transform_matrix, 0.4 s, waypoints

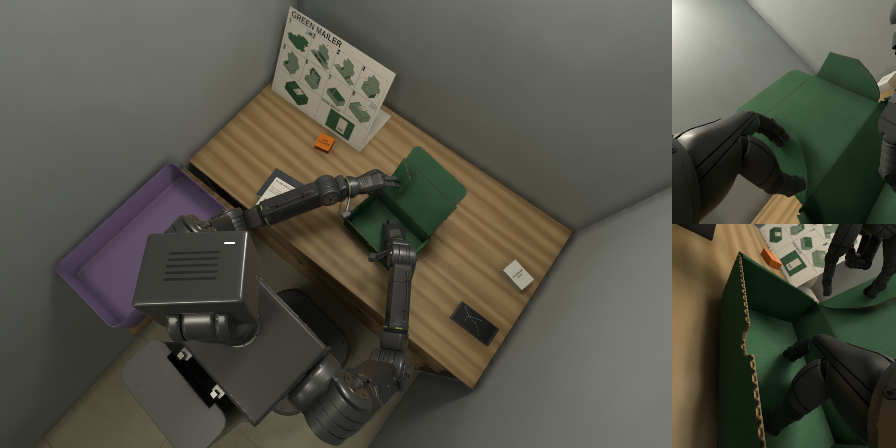R 499 -26 33, 2 1 -100, 71 70 2, 81, tips 14 -6 103, 20 88 104, 6 89 105, -8 34 56, -18 33 50. L 585 67 148, 57 -35 -75, -63 39 -67, 50, tips 12 -8 105, 20 -71 106, 6 -70 105, -8 -33 56, -18 -33 50. Base. Camera 131 -141 1223, 23 22 -95, 70 -72 1
right matrix: -0.700 0.713 0.019 0.499 0.714 0.700 0.012 -0.026 -0.005 0.022 -1.000 0.033; gripper: 0.081; thumb: 0.014 -0.006 0.103; index: 0.020 0.088 0.104; middle: 0.006 0.089 0.105; ring: -0.008 0.034 0.056; little: -0.018 0.033 0.050
left matrix: -0.523 -0.633 0.570 0.585 -0.852 0.393 -0.345 0.067 -0.006 -0.666 -0.746 0.148; gripper: 0.050; thumb: 0.012 -0.008 0.105; index: 0.020 -0.071 0.106; middle: 0.006 -0.070 0.105; ring: -0.008 -0.033 0.056; little: -0.018 -0.033 0.050
base: 0.000 0.000 0.000

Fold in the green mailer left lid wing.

right matrix: -0.707 0.707 -0.015 0.494 0.707 0.707 -0.007 -0.027 0.005 -0.015 -1.000 0.017; gripper: 0.078; thumb: 0.015 -0.006 0.103; index: 0.020 0.089 0.105; middle: 0.009 0.082 0.108; little: -0.018 0.033 0.049
left matrix: -0.671 -0.606 0.427 0.519 -0.741 0.550 -0.385 0.112 -0.002 -0.575 -0.818 0.179; middle: 0.005 -0.071 0.106; ring: -0.008 -0.034 0.055
